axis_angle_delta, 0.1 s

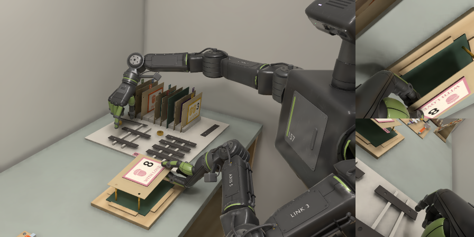R 514 -521 919, 0 0 -100, 62 79 0, 56, tips 15 -3 124, 15 93 126, 6 44 75, -10 40 66, -21 39 60. L 407 -179 931, 81 -58 2, 2 7 100, 0, tips 15 -40 124, 24 -55 126, 6 -55 125, -10 -42 57, -22 -42 52. Base. Camera 567 738 1528, -18 -89 -42, -98 17 7

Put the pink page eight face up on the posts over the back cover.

right position: 0.0 0.0 0.0; gripper: 5.3; thumb: 0.0 0.5 0.0; index: 0.0 0.0 0.0; middle: 0.0 0.0 0.0; ring: 0.0 0.0 0.0; little: 0.0 0.0 0.0
left position: 0.1 0.2 -0.1; rotation: -0.12 -0.53 0.84 0.7; gripper: 0.0; thumb: 0.0 -0.7 -0.2; index: -0.1 0.4 -0.1; middle: 0.0 0.3 -0.1; ring: 0.0 0.1 0.0; little: 0.0 0.0 0.0
base: 0.0 0.0 0.0
